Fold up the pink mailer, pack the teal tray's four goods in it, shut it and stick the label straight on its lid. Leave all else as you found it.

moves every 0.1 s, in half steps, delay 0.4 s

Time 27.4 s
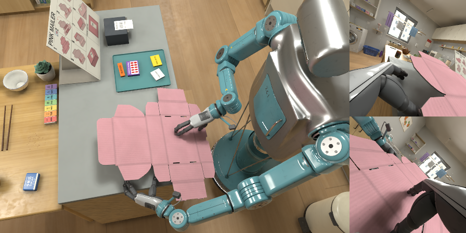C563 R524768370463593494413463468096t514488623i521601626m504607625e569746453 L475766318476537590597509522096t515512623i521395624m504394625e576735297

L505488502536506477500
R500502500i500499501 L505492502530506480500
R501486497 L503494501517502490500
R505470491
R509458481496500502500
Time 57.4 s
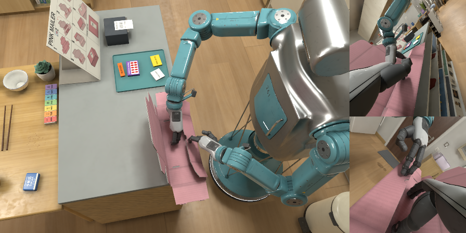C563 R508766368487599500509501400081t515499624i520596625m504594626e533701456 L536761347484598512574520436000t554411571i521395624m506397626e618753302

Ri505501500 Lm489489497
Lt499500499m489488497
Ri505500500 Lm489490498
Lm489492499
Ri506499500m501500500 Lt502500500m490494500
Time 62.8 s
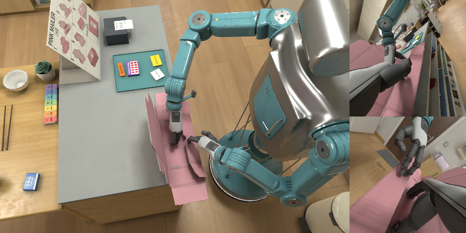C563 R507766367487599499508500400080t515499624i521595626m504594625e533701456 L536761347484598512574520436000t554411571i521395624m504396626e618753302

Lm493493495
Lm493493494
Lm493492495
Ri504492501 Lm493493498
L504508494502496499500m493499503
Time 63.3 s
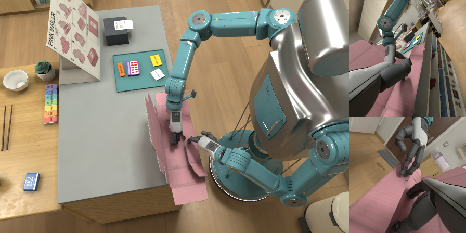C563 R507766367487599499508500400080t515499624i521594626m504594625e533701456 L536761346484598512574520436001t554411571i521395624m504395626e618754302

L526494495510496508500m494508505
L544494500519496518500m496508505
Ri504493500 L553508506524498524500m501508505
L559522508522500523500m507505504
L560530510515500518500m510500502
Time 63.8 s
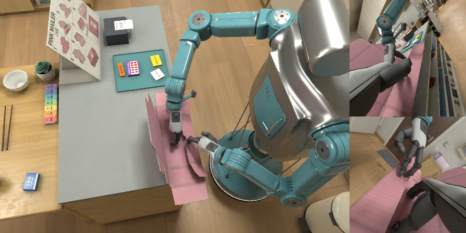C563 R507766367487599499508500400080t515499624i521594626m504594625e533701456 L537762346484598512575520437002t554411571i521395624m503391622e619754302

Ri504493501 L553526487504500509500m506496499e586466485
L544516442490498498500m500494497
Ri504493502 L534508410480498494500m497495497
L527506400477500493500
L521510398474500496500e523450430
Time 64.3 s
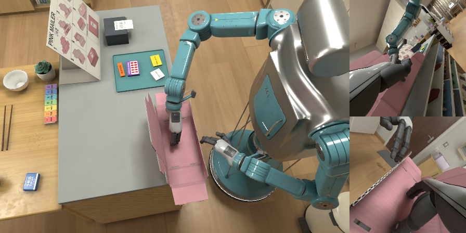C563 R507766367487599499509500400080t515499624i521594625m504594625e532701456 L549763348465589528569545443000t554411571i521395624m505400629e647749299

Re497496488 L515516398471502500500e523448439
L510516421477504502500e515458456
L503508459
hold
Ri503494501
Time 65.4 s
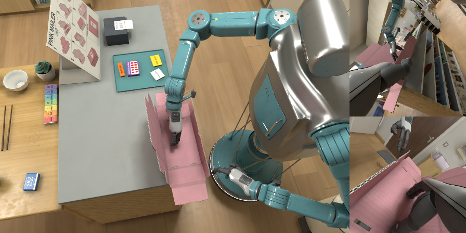C563 R507766367487599499509500400080t515499624i521594625m504594625e532700456 L560767315466594504568528433001t554411571i521395624m505394626e660731277

hold
Ri503495501
L495500498
L477502493
L457502487501502497500
L438498484505504487500
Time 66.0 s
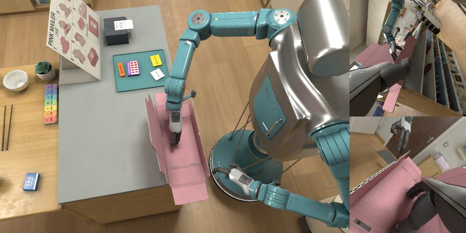C563 R507766367487599499509500400080t515499624i521594625m504594625e532700456 L560768315466594504569528433001t554411570i521395624m505394626e660732278

L426490488512506477500
Ri504495501 L425486504514502474500m499500499
L432486525512498477500m498500499
Ri504495501 L442488537505510478500m497498499e390520511
L449488539498528477500m497497499e378506507
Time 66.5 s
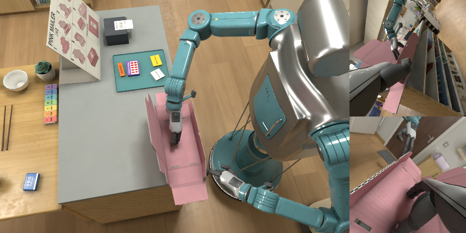C563 R507766367487599499509500400080t515499624i521594625m504594625e532700456 L550767313472596508569526432001t554411571i521395624m505394626e650735274

L459486541495542474500i501498499m500498500e372494508
L471488542495546474500i501495498m501500500
L485490540494538477500i502493497
L498494534493528481500i501498499m501501500
L509498529497514488500i501506502
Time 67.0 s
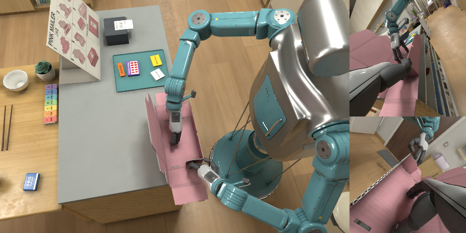C563 R507766367487599499509500400080t515499624i521594625m504594625e532700456 L536764320496599513564513424001t554411571i521396625m502393625e619739272

L514502522i500508503
L510502513i500508503
Li499508502
Li499507502m500500501
L498502495501500502500i499501500
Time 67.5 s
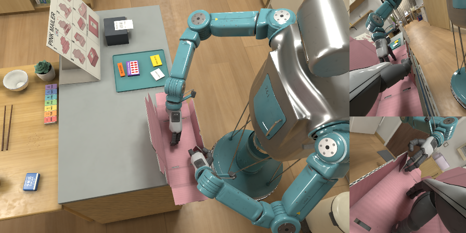C563 R507766367487599499509500400080t515499624i521594625m504594625e532700456 L535762329516598507543500410001t554411570i522396624m504393625e597736276

L489502476502492508500i500497499
L482504456505480515500i501489496
L495508450507466521500i502486495
L516510453508456527500
L533506452506456528500i501492497
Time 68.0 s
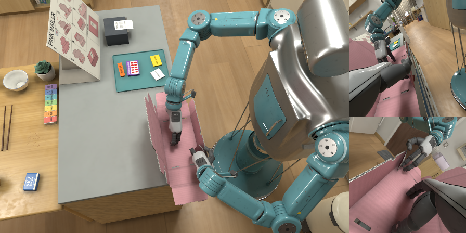C563 R507766367487599499509500400080t515499624i521594625m504594625e532700456 L536762330514599508544501410000t554411570i520404627m504393625e598737276

L538498454504462523500t499500500i500497499e619498492
L524498471501478513500i500499500e572498500
L508500490500492504500
Lt499501500
hold
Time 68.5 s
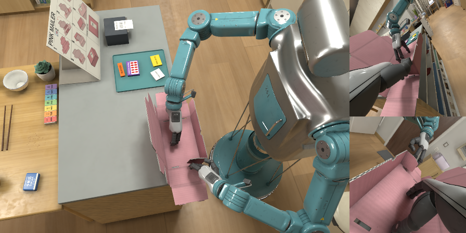C563 R507766367487599499509500400080t515499624i521594625m504594625e532700456 L538764317489598515569518430001t554411570i522395624m504393626e620738270

Lt501500500
L504502500503502501500
L537504505513508514500
L570506510524514524500
Ri504495500 L575504525522516523500
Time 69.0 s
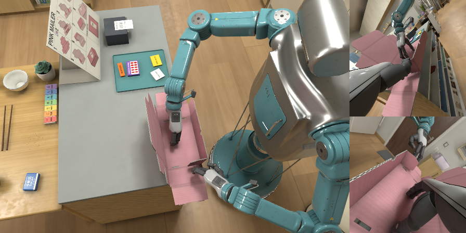C563 R507766367487599499509500400080t515499624i521594625m504594625e532700456 L540763315484598514573521435002t552411570i521394624m504393626e630737270

L554502541516514515500e560494521
L521502556508510507500e515514524
L494502558503506501500e481528522
L473500541e459530516
Ri503495502 L468500517e465520510
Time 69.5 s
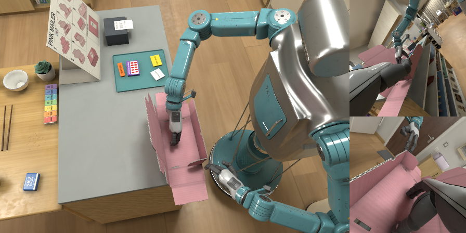C563 R507766367487599499509500400080t515499624i521594625m504594625e532700456 L553763319473592529562540432002t554411571i522394624m504393626e646733270

L499502478503496503500m501501499e514490496
L533504443506492504500e562464487
L540504418503488503500
L522504413501488502500m500499500
L507502444
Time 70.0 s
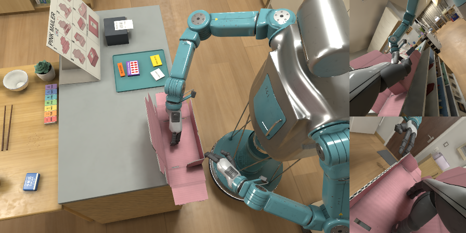C563 R507766367487599499509500400080t515499624i521595625m504594625e532700456 L550763329472590532559543431002t554411571i522394624m504393626e643739275

L501502478
hold
hold
Ri504495501 L472490482510494478500
L446480463522490457500
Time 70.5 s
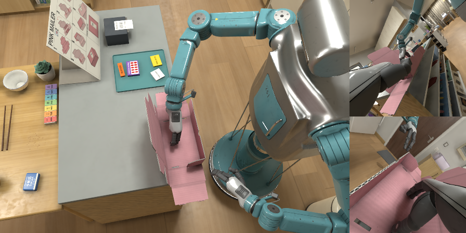C563 R507766367487599499509500400080t515499624i521594625m504594625e532700456 L556764312468589532563546437001t554411571i522394624m505394625e655730272

L430478453526488446500
L428480454527486448500
L425482457529482454500
L422486459534478458500
L417490463537476461500
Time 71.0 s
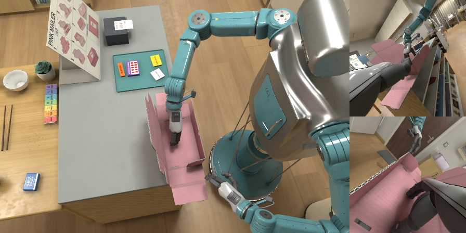C563 R507766367487599499509500400080t515499624i521594626m504594625e532700456 L550761307484590540574538445002t554411571i522394624m505393625e647729266

L413496467538476463500
L408502476537476465500
L406510486535476471500
L409518502529480478500
L420526521523484483500
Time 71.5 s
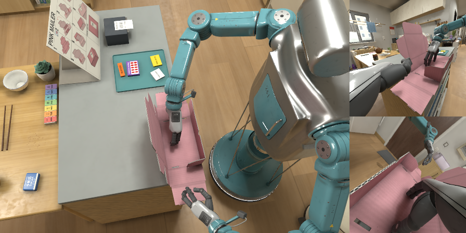C563 R507766367487599499509500400080t515499624i521594626m504594625e532700456 L530757297510574566593516468002t554411570i522394624m505393625e620729261

L448530546512492492500t499500500
L480530562504498498500
L518526562498504501500
L547520549498506501500
L563508533
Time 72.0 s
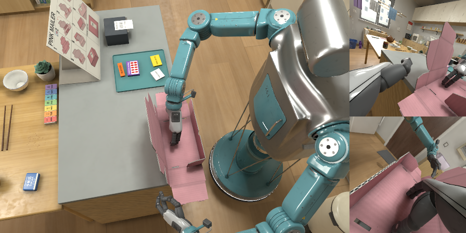C563 R507766367487599499509500400080t515499624i521594626m504594625e532700456 L508759299512550586599500486002t554411570i522394624m505393625e595731270

L568494524t501500500
L562488535500492500500i499501500
L553490553500482500500
L534492570497474499500i500505502
L518496582493470499500i501508503
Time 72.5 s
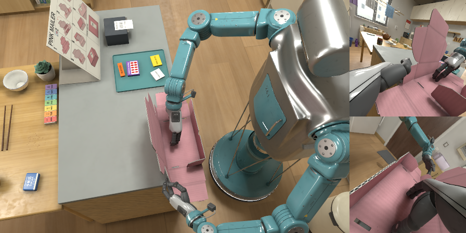C563 R507766367487599499509500400080t515499624i521594626m504594625e532700456 L517763312514550585599500484002t553410570i522393624m505393625e602737273

L498498582492470502500i501508503
L483500574494472501500i502509502
L469502558496474500500i502503501
Ri503495500 L465504544496476500500i502495498
L468506530496478500500i500492498
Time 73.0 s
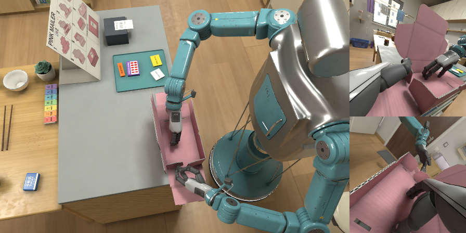C563 R507766367487599499509500400080t515499624i521594626m504594625e532700456 L526762329497554584600499504000t554410570i521397625m505393625e622739272

L473506519497482499500i499492497
L484504509500488500500i499494498m499500501
L493504503500496500500m499499501
Ri504495502 Lm498499501
L502502495500504500500m499498500
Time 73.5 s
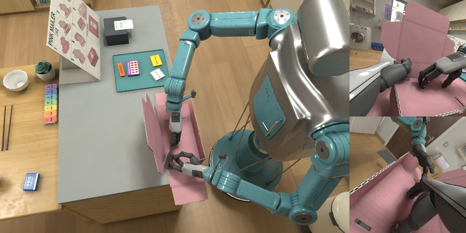C563 R507767367487599499509500400080t515499624i521594625m504594625e532700456 L518762341478557579596500527000t554410571i522399626m504394625e621748287

L524498476502518499500
L543494454504534500500m501498498
L542494437507536501500i499500500m501500498
L528496426509532500500m501501499
L510494416509530500500e487458449
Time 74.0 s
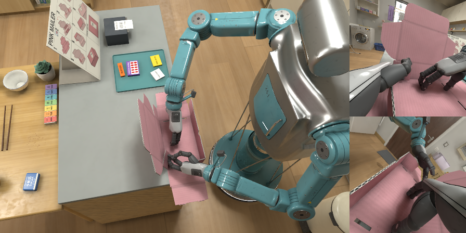C563 R507766367487599499509500400080t515499624i521595625m504594625e532700456 L518762342477557579596500527001t554410571i522394624m503393626e621750290

L496490414509530500500m500501501
L494490443509520500500
L497494479
Ri503495501
hold
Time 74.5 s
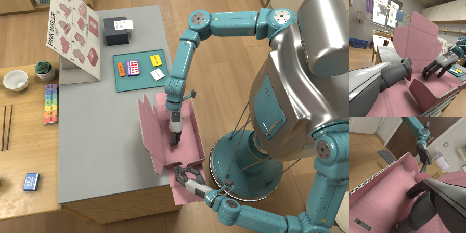C563 R507766367487599499509500400080t515499624i521594626m504594625e532700456 L527761323502552585600500498001t554410570i521394624m504393625e621736268

hold
L467502486518504487500
L438502476537508474500
L427500480545508468500t499500500
L433500493542508467500
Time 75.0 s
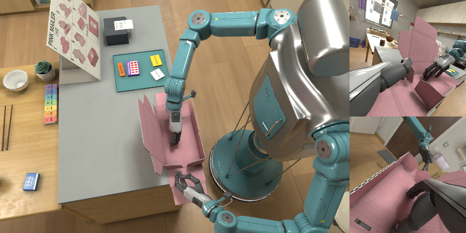C563 R507766367487599499509500400080t515499624i521594626m504594625e532700456 L526759318507549587600500492001t554410570i521394624m504394625e618735267

L445500510537506470500
L458502524528504474500t499501500
L478504534515500484500
L497502537t501500500
L512502532
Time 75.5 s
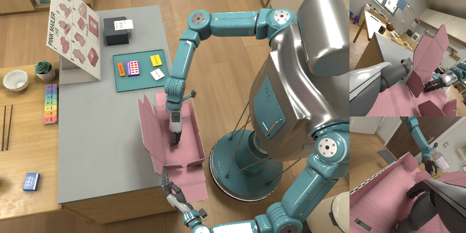C563 R507766367487599499509500400080t515499624i521594626m504594625e532700456 L512758316521515597597481482001t553411570i521394624m504394625e597736275

L519502522500500500500
Ri504495500
L498502501i501501500
L491502495
Ri504495501 L492500488498500501500
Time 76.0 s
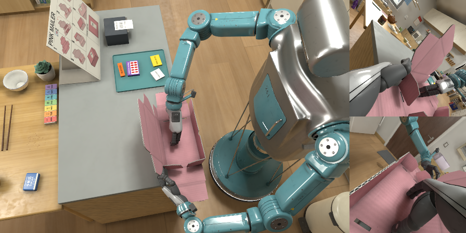C563 R507766367487599499509500400080t515499624i521594626m504594625e532700456 L510757324523504597594474479002t553411571i521394624m504394625e591737281

L501498458491502509500i500499500
L511494429481504520500i499501500
L524490427468512530500i499500500
Ri504494502 L535486447458520537500
L540484462454522539500i500500501
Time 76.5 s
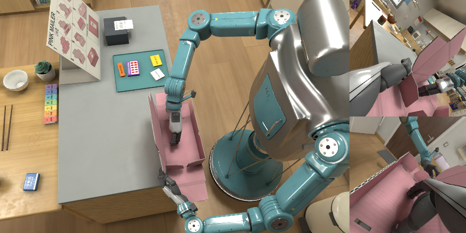C563 R507767367487599499509500400080t515499624i521595625m504594625e532700456 L510757323523505597595475479001t554411571i522395624m504394625e592737281

L539484471458522537500i501500500e536474455
L525490482473514523500
Li500499500
hold
L498502501
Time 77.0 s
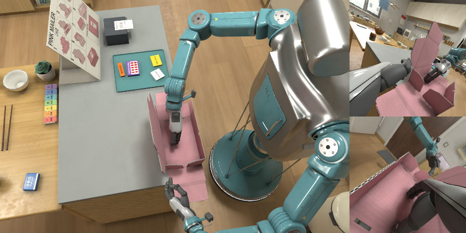C563 R507766367487599499509500400080t515499624i521594625m504594625e532700456 L519755308528544585595496470001t554411571i521394624m504394625e597732270

L503502501499502503500t508506507i500509502m500517500
L522506499487504519500t515526525i500509501m500512500
L541512499475504538500t505553544i500503501m500502500
L553514500469504547500t470580547i500492498m500489500
L555514499470506549500t453575530m500489500
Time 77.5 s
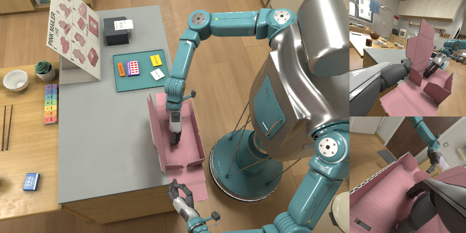C563 R507766367487599499509500400080t515499624i521594626m504594625e532700456 L521755306528553580594500466001t554411571i521395624m504394625e600729266

Ri503495501 L555516499470508549500t455551510
L555518501470506549500t475526498
L555518501470506549500t494512497
L555518501469506547500t496505498
L556522497469506547500
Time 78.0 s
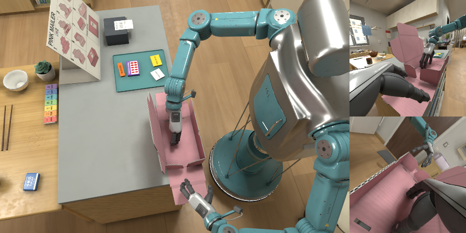C563 R507766367487599499509500400080t515499624i521594626m504594625e532700456 L532759305507577563588526459085t532495626i521395624m504395626e617730262

L558528491475506547500
L559540475497500546500t499500500
L558552463519492542500
Ri503495500 L552568461531488539500
L541580470529488535500
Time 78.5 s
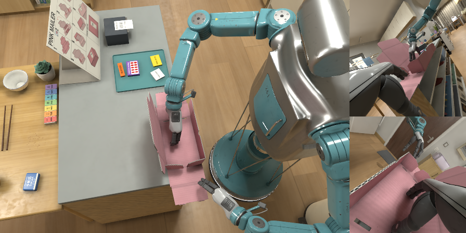C563 R507766367487599499509500400080t515499624i521594626m504594625e532700456 L546764304471587539568548444096t516512623i521394624m504394626e642729265

L525594487523486527500
L502596504515484518500
L454562519508490507500
L417518525
Ri504495502 L432478514499506498500e463506482
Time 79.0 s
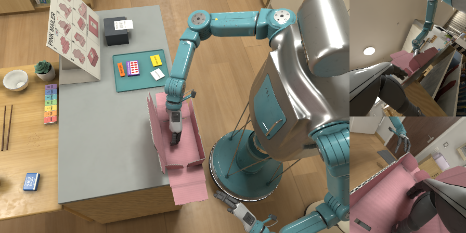C563 R507766367487599499509500400080t515499624i521594625m504594625e532700456 L559779296439563548549577460096t515512623i521394624m504394625e656742290

L472452502499510498500e497492470
L493440494500512500500e512486468
L494438496500512500500e511484471
L487440506499512498500e506484471
L480440514496512495500
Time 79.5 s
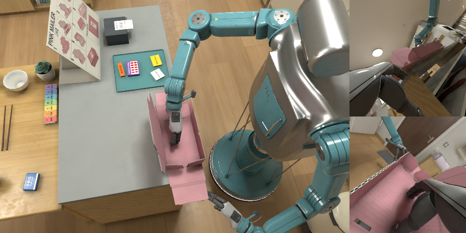C563 R507766367487599499509500400080t515499624i521595625m504594625e532700456 L547786299434557548546582466096t515512623i521394624m504394626e643750296

L477440517496512495500m500499499
L475440518494510496500
L471442522478508495500
L463444526463508495500
L461446525456506496500i500498499
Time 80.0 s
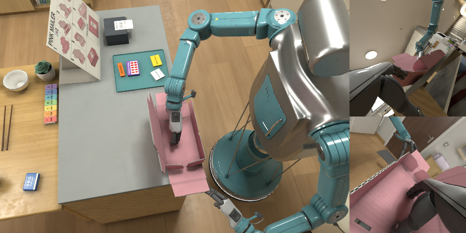C563 R507766367487599499509500400080t515499624i521594626m504594625e532700456 L544770301441560554544580459096t515512623i521394624m504395626e645745288

L462450524456506496500i500497499
L476468515472504497500m500500501e474464448
Le491484480
Li501498499
Ri503495500
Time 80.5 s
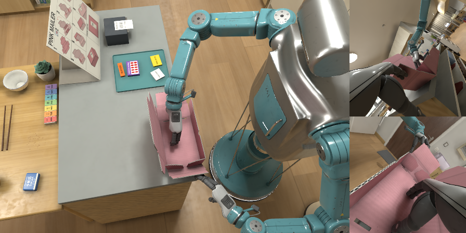C563 R507766367487599499509500400080t515499624i521594626m504594625e532700456 L536756307448576539544563436096t515512623i521396625m504393625e641738274

hold
hold
Ri503495501 L496498502498500501500t500498501i501500500m500501500
L485490511486504502500t500489501i500511502m500506499
L474480521470508503500t500484502i500517502m500512500
